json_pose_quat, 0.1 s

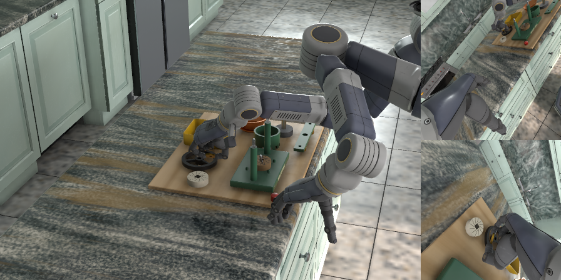R 629 -174 960, -4 -34 -94, 100 -10 -1, 13, tips 17 27 106, 18 65 108, 6 45 62, -11 42 56, -22 42 51. L 369 290 1084, 0 0 -100, -82 57 0, 96, tips 15 12 123, 21 -105 124, 4 -106 125, -13 -107 122, -28 -104 102. Base. Camera 384 1392 1865, 14 -87 -47, -99 -14 -3
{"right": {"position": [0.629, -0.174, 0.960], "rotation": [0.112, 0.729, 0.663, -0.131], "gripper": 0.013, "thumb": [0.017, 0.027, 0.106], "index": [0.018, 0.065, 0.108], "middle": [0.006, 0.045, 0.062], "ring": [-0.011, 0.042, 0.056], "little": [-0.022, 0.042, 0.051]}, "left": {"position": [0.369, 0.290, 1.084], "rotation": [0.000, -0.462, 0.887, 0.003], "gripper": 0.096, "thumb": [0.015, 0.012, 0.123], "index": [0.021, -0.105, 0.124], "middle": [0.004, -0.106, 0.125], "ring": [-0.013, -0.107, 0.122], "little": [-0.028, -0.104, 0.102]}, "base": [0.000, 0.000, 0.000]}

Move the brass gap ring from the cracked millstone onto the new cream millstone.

{"right": {"position": [0.650, -0.165, 0.946], "rotation": [0.134, 0.734, 0.648, -0.151], "gripper": 0.000, "thumb": [0.017, 0.030, 0.105], "index": [0.019, 0.060, 0.106], "ring": [-0.011, 0.043, 0.056]}, "left": {"rotation": [0.001, -0.462, 0.887, 0.002], "index": [0.021, -0.106, 0.124]}}
